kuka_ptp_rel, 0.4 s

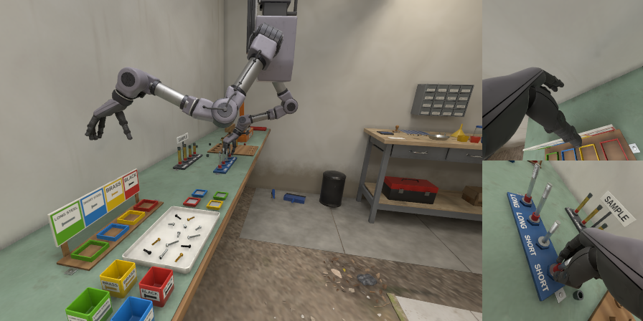R joints -40 7 116 30 -43 -40, 221 -242 35, 2 2 -100, 87 50 2, 16, tips 15 29 125, 22 60 126, 5 59 126, -11 40 65, -27 38 58. L joints 25 25 91 25 -79 1, 593 425 283, 0 0 -100, -100 0 0, 96, tips 15 12 123, 26 -105 124, 5 -106 125, -16 -106 122, -40 -102 103. Torso joints 647. Base. Camera 110 1223 464, 2 -95 -31, -100 -3 2

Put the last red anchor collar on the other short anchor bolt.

R: PTP_REL {A1 -2.56, A2 1.05, A3 7.54, A4 -2.36, A5 -3.99, A6 4.42}
R: GRIP(28.1)
R: SET_thumb({thumb_x -0.1, thumb_y -6.5, thumb_z 0.1})
R: SET_index({index_x 1.1, index_y 8.5, index_z 0.3})
R: SET_middle({middle_x 0.0, middle_y 8.8, middle_z 0.2})
R: SET_little({little_x 0.0, little_y 0.0, little_z 1.7})
